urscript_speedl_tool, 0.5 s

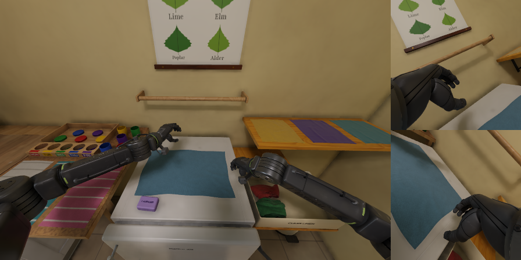R 177 471 353, -2 100 8, -26 -9 96, 45, tips 13 10 105, 18 68 106, 4 68 105, -11 69 102, -23 71 92. L -83 367 493, 47 71 52, -17 66 -73, 34, tips 12 -16 104, 18 -63 105, 3 -63 106, -11 -63 102, -23 -65 92. Base. Head 0 34. Camera 663, 0 57 82, 100 0 0

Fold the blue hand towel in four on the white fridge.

speedl(in_tool([0.001, 0.000, 0.000, 0.00, 0.00, 0.00]), a=5) # right
rq_move(111) # right
set_thumb([0.000, 0.000, 0.000]) # right
set_index([0.000, 0.000, 0.000]) # right
set_middle([0.000, 0.000, 0.000]) # right
set_ring([0.000, 0.000, 0.000]) # right
set_little([0.000, 0.000, 0.000]) # right
speedl(in_tool([-0.174, 0.185, 0.018, -1.00, -0.59, -0.41]), a=5) # left
rq_move(148) # left
set_thumb([0.000, 0.000, 0.000]) # left
set_index([0.000, 0.000, 0.000]) # left
set_middle([0.000, 0.000, 0.000]) # left
set_ring([0.000, 0.000, 0.000]) # left
set_little([0.000, 0.000, 0.000]) # left
set_base([0.000, 0.000, 0.000])
set_head([0.00, 0.00])
